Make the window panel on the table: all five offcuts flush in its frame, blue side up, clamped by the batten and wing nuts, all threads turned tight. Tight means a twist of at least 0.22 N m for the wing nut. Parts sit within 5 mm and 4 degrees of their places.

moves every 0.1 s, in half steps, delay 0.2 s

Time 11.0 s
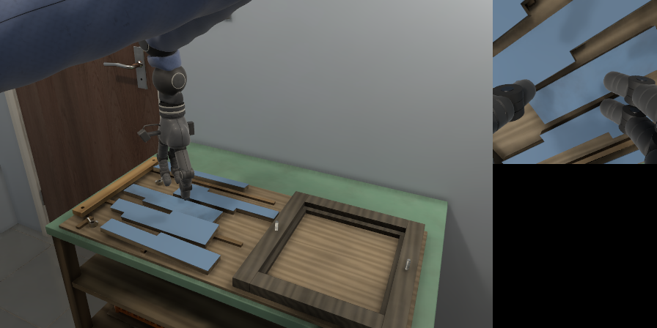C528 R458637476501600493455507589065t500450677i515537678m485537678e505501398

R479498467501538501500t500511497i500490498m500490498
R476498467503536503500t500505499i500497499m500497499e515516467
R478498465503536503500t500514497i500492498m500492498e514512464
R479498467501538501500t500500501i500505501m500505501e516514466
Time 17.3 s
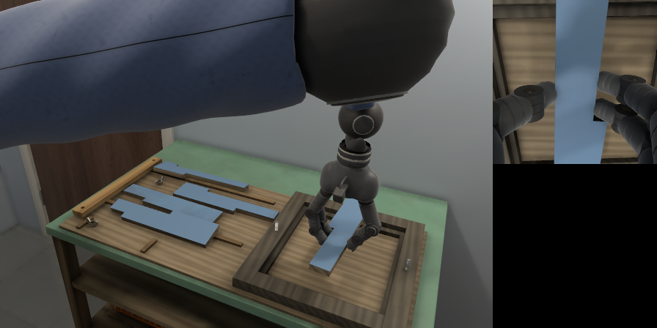C528 R553636422498600500413498549035t500472676i515529678m485529678e517512326

R539524493e510540512
R516526498500500497500
R500516500
hold
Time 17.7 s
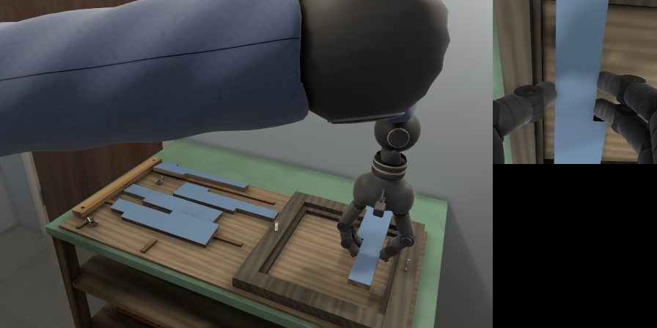C528 R566641419499600500410499544035t500472676i515529678m485529678e518517328

R496496502
hold
R497500500501500499500
R499510501507500496500t500525490i500479493
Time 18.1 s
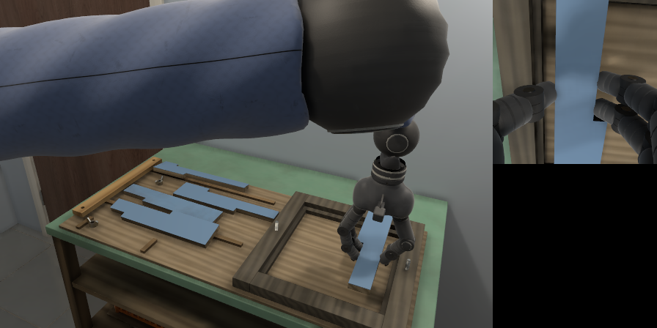C528 R567643419499600500410499544035t500472676i515529678m485529678e518519328

R500522500511500494500
R501524499510500495500
R497518500506500497500t500524491m500479493e502532486
R497514500e504536493
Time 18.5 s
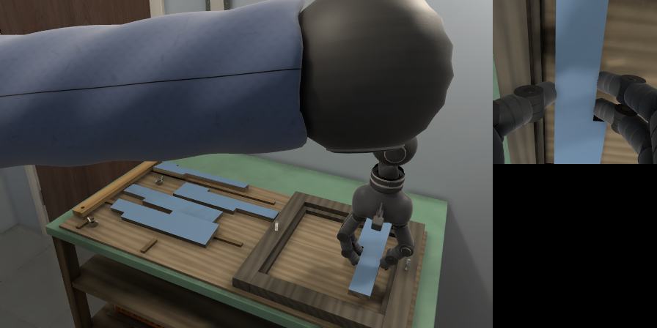C528 R567647419502600505410500544035t500472676i515529678m485529678e518521324

R496514499503500500500e503528494
R496510499e501518496
R496506496
R494500495
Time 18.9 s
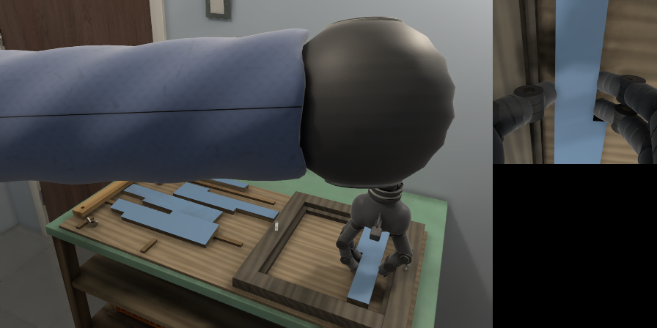C528 R567651419502600507410499544035t500472676i515529678m485529678e519526322

R496498496
R497498497499500499500
R499498499497500500500
R497498500496500502500
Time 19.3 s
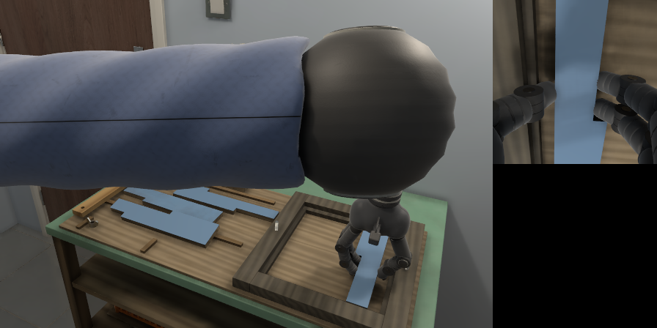C528 R567652419503600507410499544035t500471676i515529678m485529678e519528320

R499500501496500502500
R497502503496500502500
R497502503496500502500
R499500501
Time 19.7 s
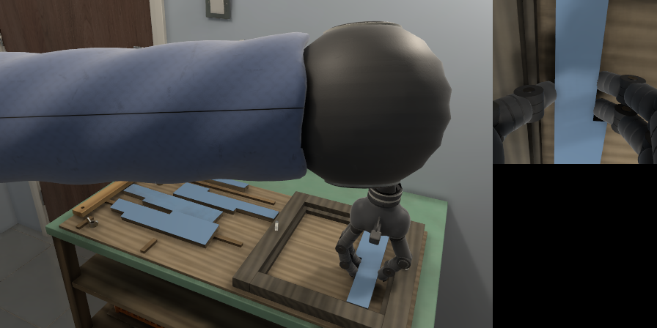C528 R567653418501600504410500544035t500471676i515529678m485529678e519527323

R499500501
R499498501500500500500
hold
hold
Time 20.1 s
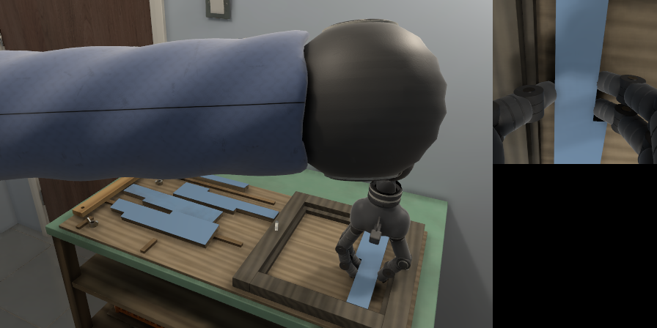C528 R567654419501600503410499544035t500472676i515529678m485529678e519527326

R497498503500500500500t500512496i500490497m500489497
Rt500499500i500499500m500499500
Rt500499500i500501500m500502500
Rt500498500i500503500m500503500
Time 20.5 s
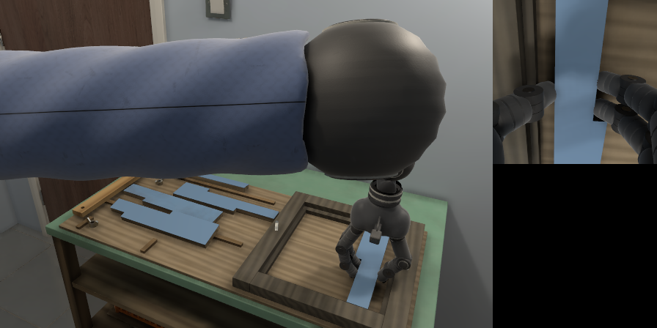C528 R567654419500600502410499544036t500471676i515529678m485529678e520528326

Rt500498500i500504500m500504500
Rt500498500
Rt500498500
Rt500498500
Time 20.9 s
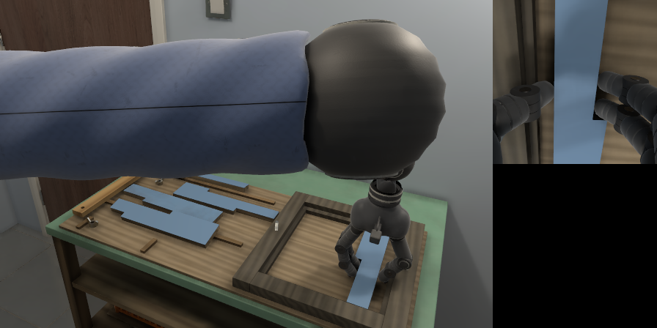C528 R567654419500600502410499544042t500468676i515532678m485533678e520528327

R494494500497500494500
R487490505494500483500t500499500
R482488508489500476500t500499500
R479488508488500475500
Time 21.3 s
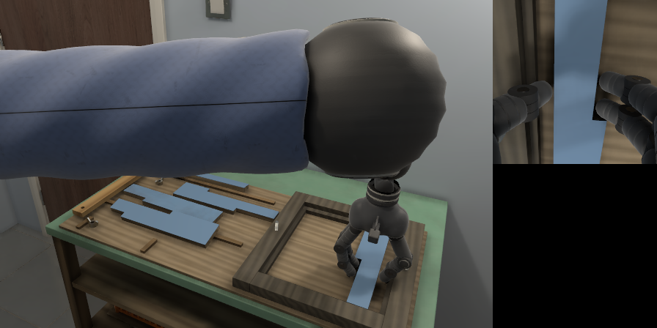C528 R567654419503600501410503544046t500465676i515534678m485534678e520527327

R480490509488500475500
R480490506486500474500
R485492510488510481500
R491494516494530492500e505498559
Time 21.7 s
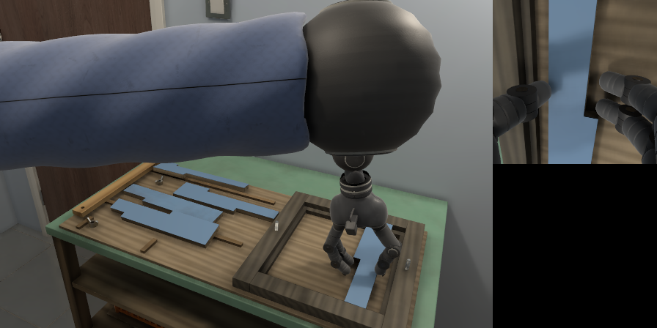C528 R563652421522597492413523543047t500465676i515534678m485534678e520525330

R496498519499544499500e503500561
R498498520500546500500
R498496520500546500500
R498494520500546500500
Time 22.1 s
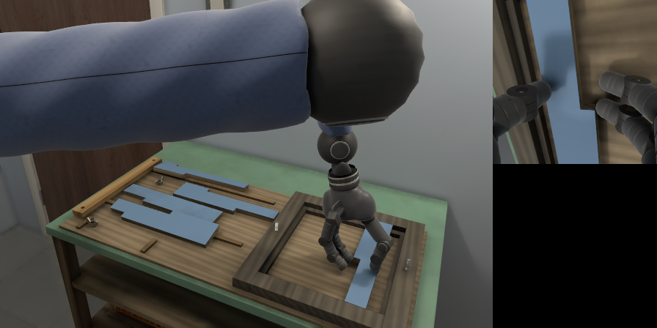C528 R562652424525595483427530561047t500465676i515534678m485534678e520523341

R502496513500536500500
R511496502
R520496491
R524496484
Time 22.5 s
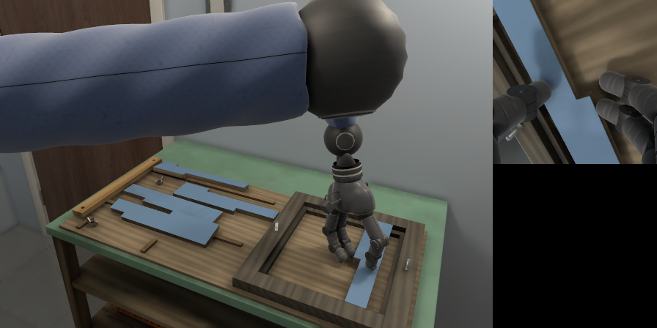C528 R563651427519595477447530580047t500465676i515534678m485534678e521525351

R522496485
R521498489
R515498492
R507496496
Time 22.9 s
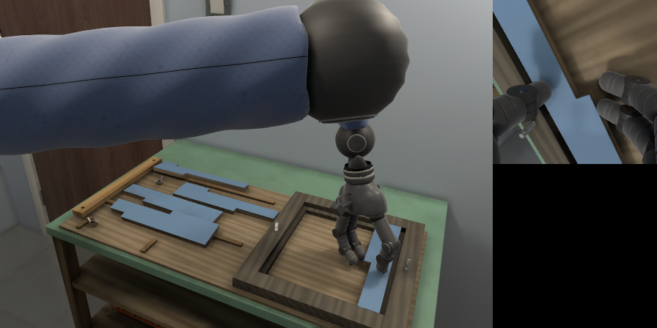C528 R568651424519595477447530579047t500465676i515534678m485535678e521526350

R503496497
hold
hold
Rm500498500
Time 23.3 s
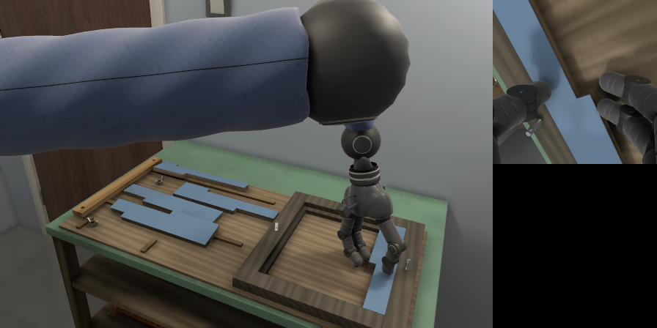C528 R570652423519595477447530579047t500465676i515534678m485535678e521526349

hold
R496496502
R492494503
R492480503e499490510
R494458503e496472507
R482440510500498500500e492450512
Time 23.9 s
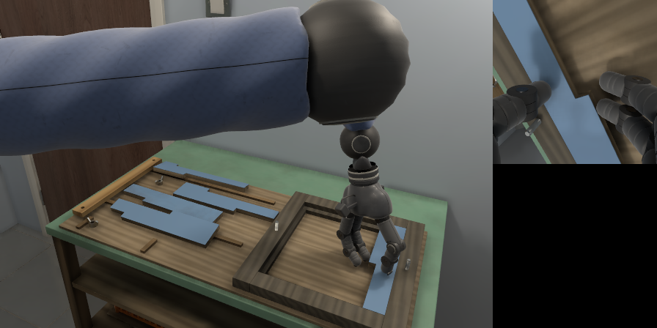C528 R570651424519595477447530579047t500465676i515534678m485534678e521526349

R457434520500492500500m500501500e490446510
R429444535501482501500t500492500i500509500m500508500e490452510
R405468545502470504500e493470507
R393488553503460506500i500507500m500507500e496484507
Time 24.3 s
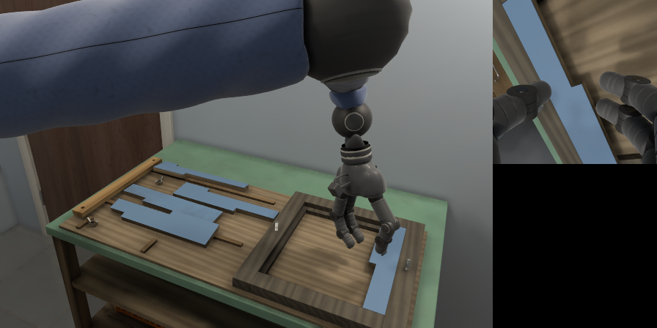C528 R564639427520595478443529577047t500464676i515534678m485534678e519516350

R390496556504448507500e497490503
R390498556505442510500e499494504
R390496556503438511500e499496507
R393496556503438511500e499498513
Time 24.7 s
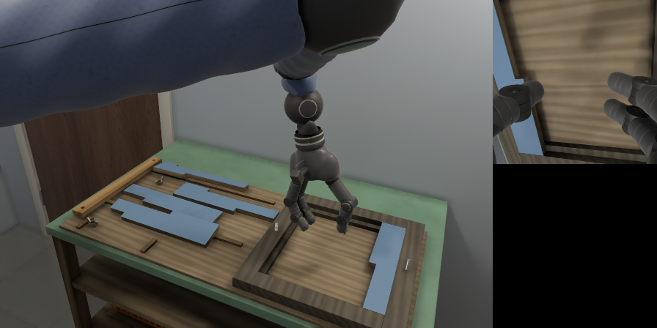C528 R541637439522597488420525554062t500457676i515542678m485542678e518509351

R391498554503438511500e499500516
R393498556502438510500e498498526
R391496557500438511500e497498535
R391496557500438511500e494496544
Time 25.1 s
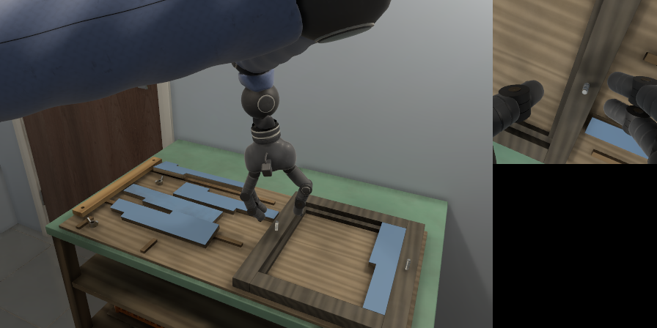C528 R518637451519598499402519512063t500457676i515542678m485542678e517507354

R393498556499438510500
R390498559496438510500
R393496559496438510500
R390498559496438510500e481494578
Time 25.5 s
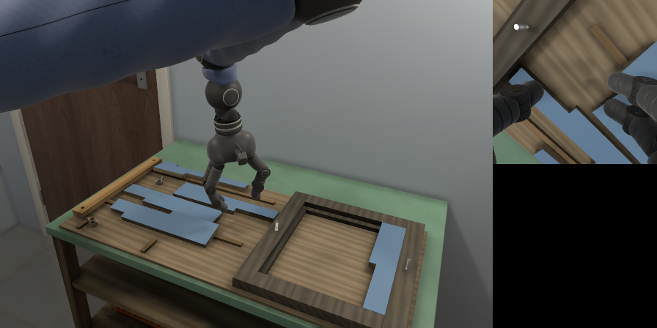C528 R494637464511599504407512466063t500457676i515542678m485542678e515505365

R391498557495438509500e476490587
R390496559493442507500e471494596
R393498559495450506500e466500597
R396502556496462504500e463502595
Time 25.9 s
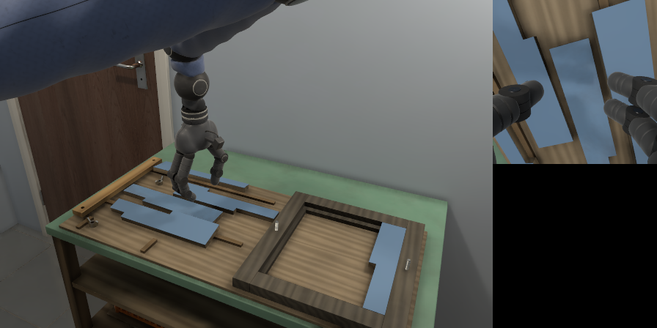C528 R471637477503600503432504427063t500457676i515542678m485542678e511503384

R398506553497474503500e462506590
R419516542499484501500e470516573
R447532527e483526550
R471532514
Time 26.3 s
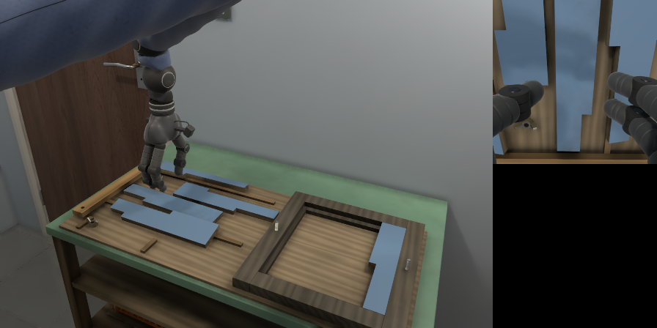C528 R449638488501600500453500412063t500457676i515542678m485542678e502502406

hold
hold
hold
R497498500
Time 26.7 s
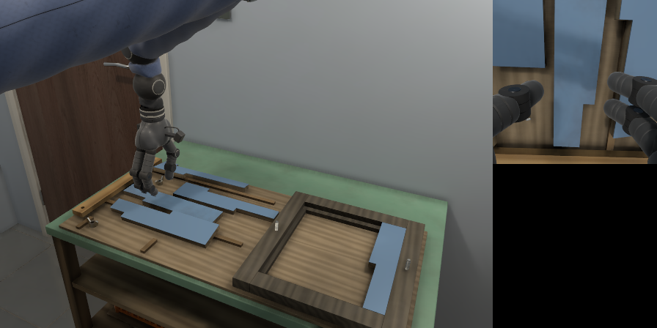C528 R444643491500600500454500411063t500457676i515542678m485542678e499505414

R497512500
R499532499
R499546499
R500546500501500501500
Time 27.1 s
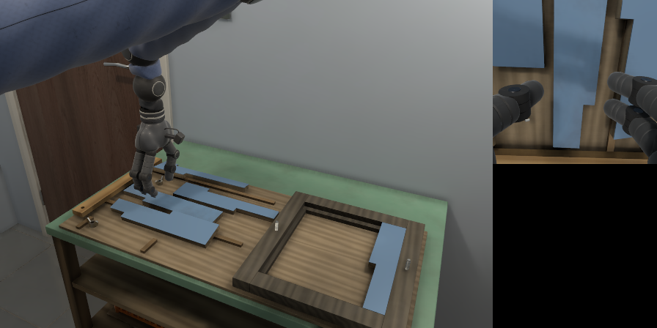C528 R443645491500600500454500411063t500457676i515542678m485542678e499506414

R500540500
R500528500
R497516500
R496506499
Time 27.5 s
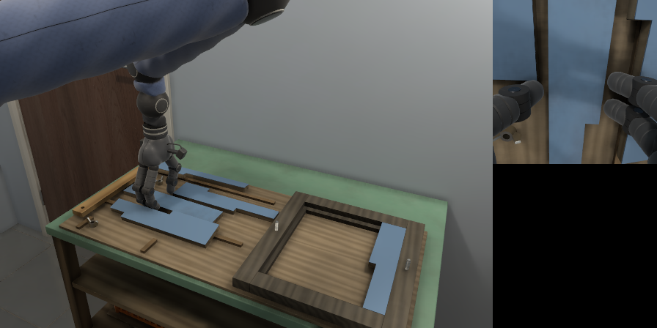C528 R444655491499600500454500411063t500457676i515542678m485542678e501514415

hold
hold
Rt500508500i500492500m500492500
Rt500505500i500497500m500496500
Rt500516497i500488498m500487498
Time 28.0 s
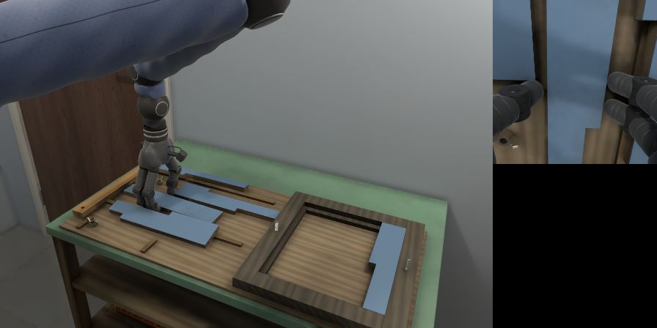C528 R444656491499600500454500411062t500457676i515541678m485542678e501516416

Rt500525493i500481496m500480496
Rt500527492i500478495m500478495
Rt500527492i500476495m500476495
Rm500476494
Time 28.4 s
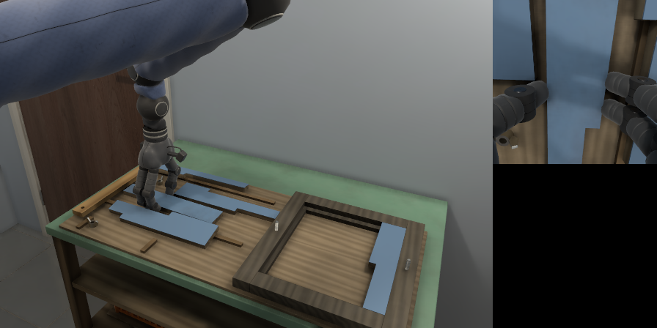C528 R444656491499600500454500411052t500463676i515538677m485538678e501516416

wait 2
R499482501
R500458500e498472490
R505430494501496499500e501448476
R517412488501490499500e504440460
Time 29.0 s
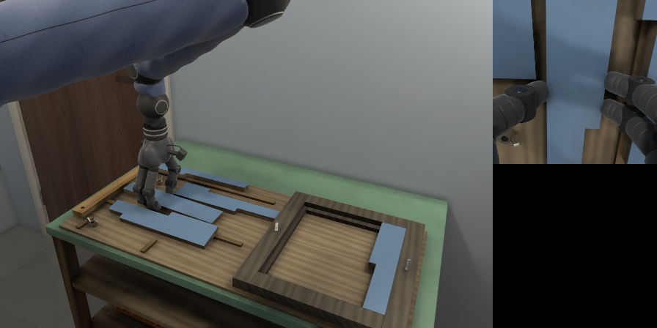C528 R444654491499600500454500411052t500463676i515537678m485537678e501515415

R547420470500480500500e515448437
R579440454499466501500e526456414
R599466445499450501500e530468407
R601486442499440499500e527480413
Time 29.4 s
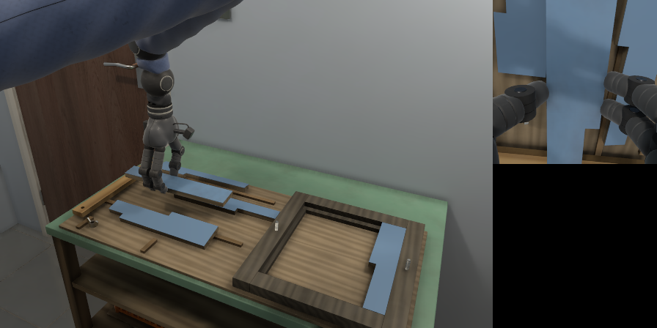C528 R452638486500600501465501406052t500463676i515537678m485537678e502503406

R603496440499436499500e524486416
R603496440499436499500e521486416
R603496440500436497500e517488420
R603496440500434497500e513490425
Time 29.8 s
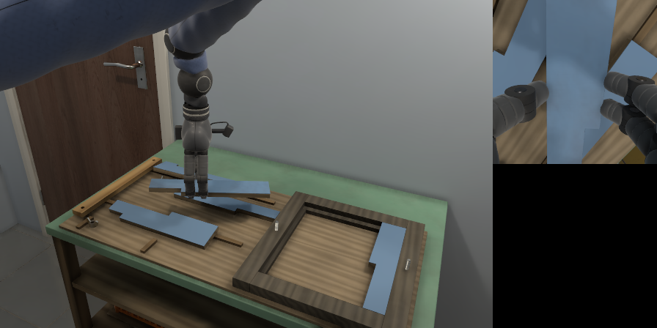C528 R475636473499600500510500400052t500463676i515537678m485537678e508497386

R603498440499434499500e511490430
R604498439499434499500e509492432
R604496439500436497500e506492435
R603496440500438497500e507500438
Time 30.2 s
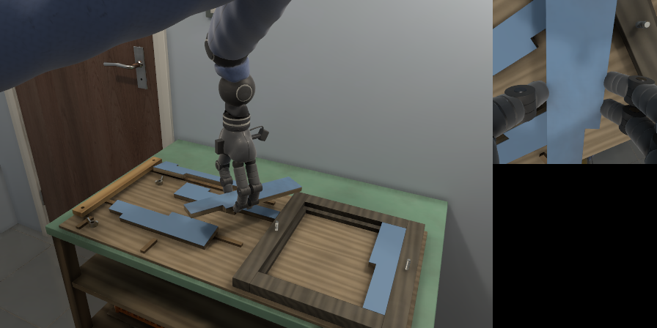C528 R498636460499600500556500417052t500463676i515537678m485537678e511494369

R601496442501446499500e519538427
R597500443501460499500e530578416
R587510448500476497500e529588428
R568518460499488499500e522580450
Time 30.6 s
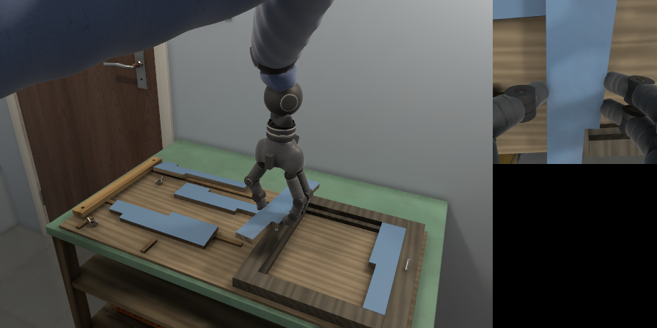C528 R522636447499600500586501448052t500463676i515537678m485537678e513495352

R537522478e513552477
R514526491
R500514500
R499502501500500497500
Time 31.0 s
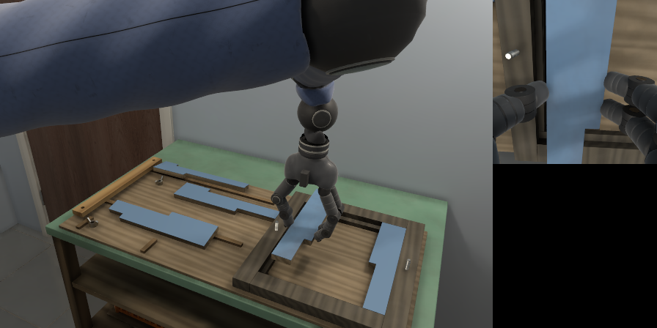C528 R535641439499600500590501456052t500463676i515537678m485537678e518510340

hold
R497496500
hold
hold
hold
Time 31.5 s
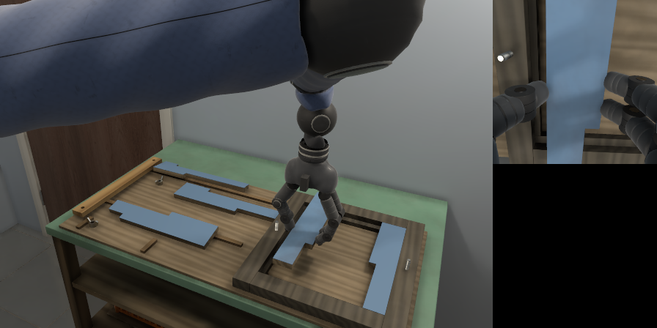C528 R535642439500600499590500456052t500463676i515537678m485537678e518512341

R496494502
hold
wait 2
R499510501508500494500t500526492i500477494m500478495
R499524501514500491500
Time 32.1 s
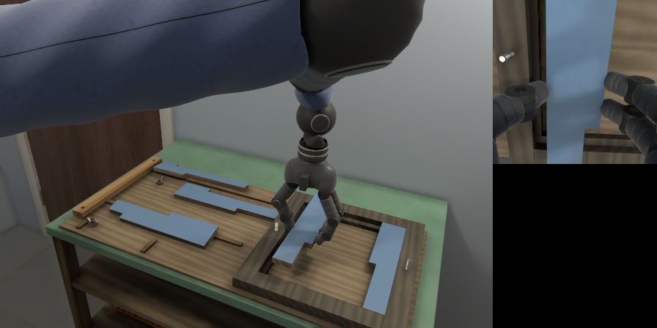C528 R535642439500600499590500456052t500463676i515537678m485537678e518512341

R497524497510500493500
R497518500
R496516502t500525493i500478494m500479495
R497514500
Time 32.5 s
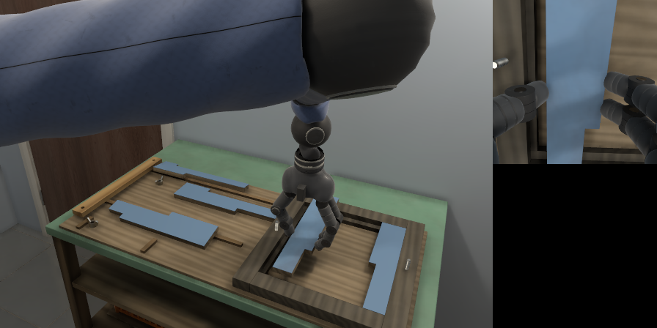C528 R535647439505600506590498456052t500463676i515537678m485537678e519515336

R496510496503500500500
R496506493
R496502493
R496498496t500525493e503518497
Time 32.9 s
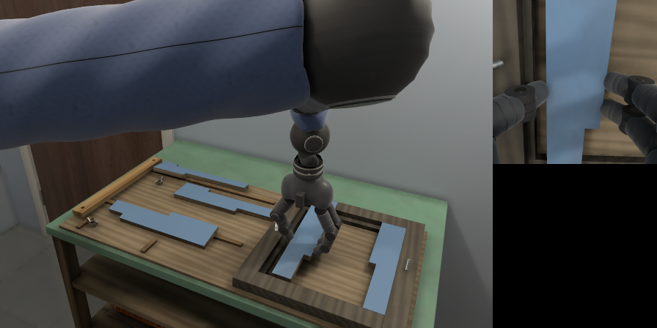C528 R535651439505600507590499456052t500463676i515537678m485537678e519517336

R496498499499500499500m500480496e504524498
R499500499497500500500e504524504
R499500501496500502500i500479495e503516511
R497502500496500502500
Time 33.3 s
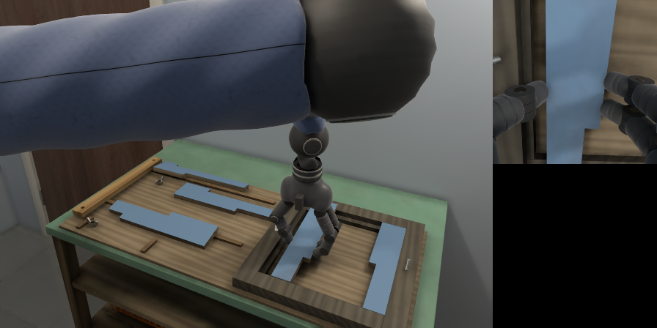C528 R535651438505600506590498456052t500463676i515537678m485537678e519520335

R497502503496500502500
R499500504496500502500t500524493
R500500503
R499500501
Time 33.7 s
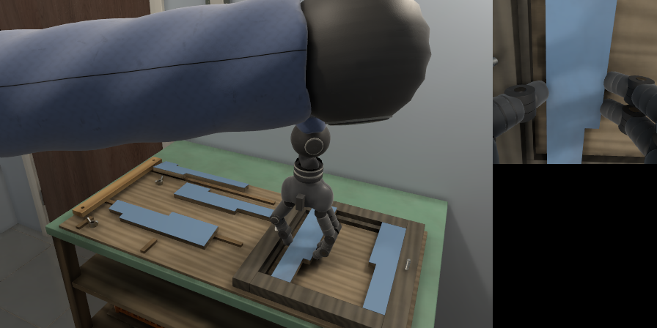C528 R535653439503600502590498456052t500463676i515537678m485537678e520521337

R499500501500500500500
hold
hold
Rt500512497i500490498m500490498
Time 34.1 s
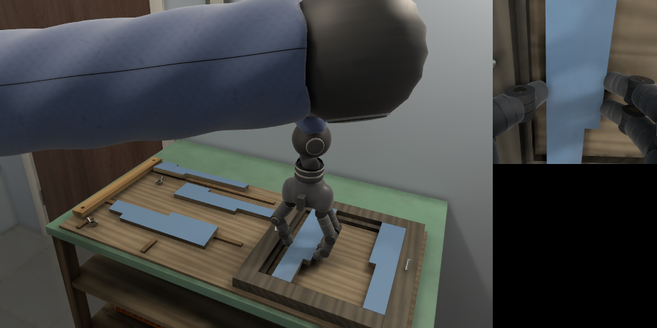C528 R535653439502600502590498456052t500463676i515537678m485537678e520521339

Rt500499500i500499500m500499500
Rt500499500i500501500m500501500
Rt500498500i500503500m500503500
R497498500t500497500i500504500m500504500
Rt500497500i500504500m500504500
hold
Rt500498500
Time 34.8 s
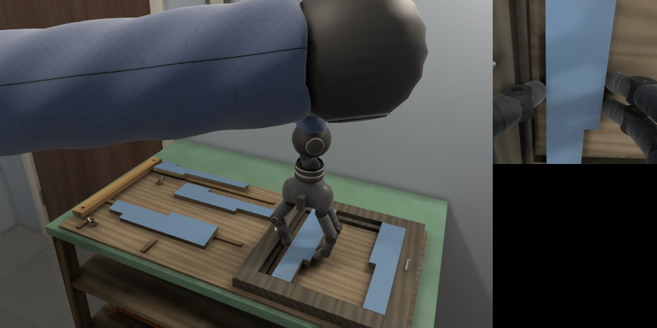C528 R535653439503600502590498456058t500459676i515540678m485540678e520521339

R499494499504500507500
R500492497509500520500
R504490496512500528500
R507490496515500531500
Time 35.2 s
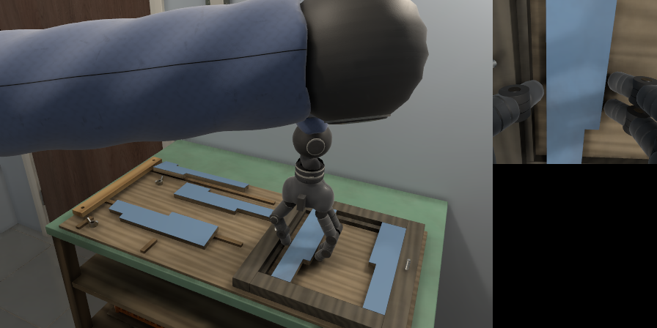C528 R535653439501600503590501456063t500457676i515542678m485543678e520522338

R507490501513490524500
R512490508506472511500
R503494514500468503500
R488496516
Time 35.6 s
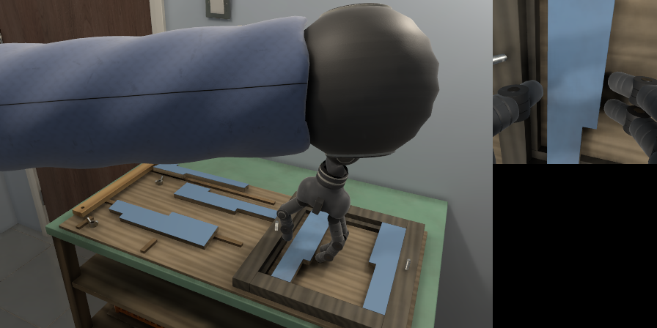C528 R536652438480597512589523460064t500456676i515543678m485543678e520526331

R476496511
R473496508
R473496511e500498508
R475498512i500498500
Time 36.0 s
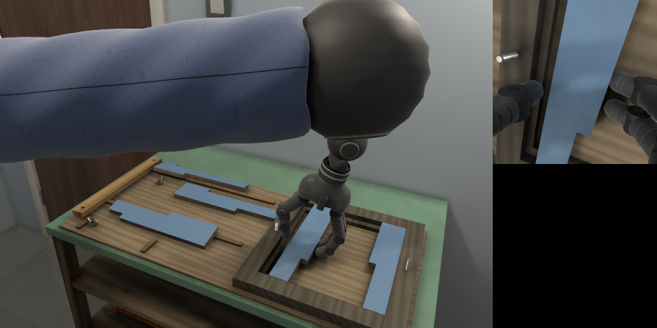C528 R535651441478597509593524473065t500456676i515544678m485543678e520524337

R480496509
R487496505
R492496503i500497499
hold
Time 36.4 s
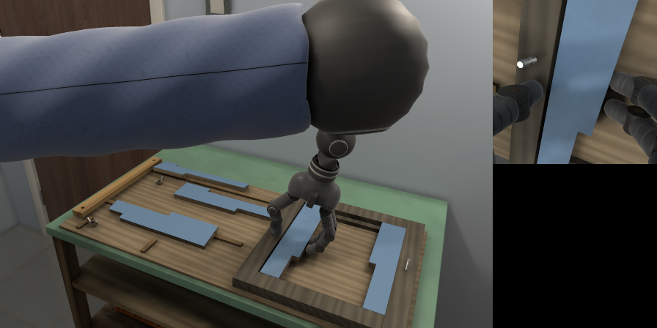C528 R530651443478597509593524473065t500456676i515544678m485543678e520524338

hold
Ri500497500
hold
R499496499
R503494497
R503486497500500497500i500497500
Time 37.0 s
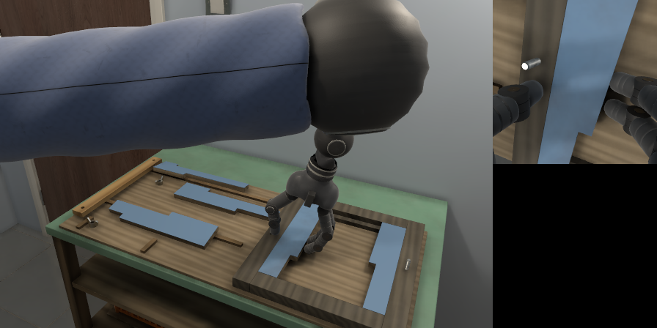C528 R530651444478597509593524472064t500456676i515544678m485543678e520524338

R499474499497500492500
R493470502492500485500i500501500
R490476502489500476500
R492474503489500473500t500494500i500507500m500505500
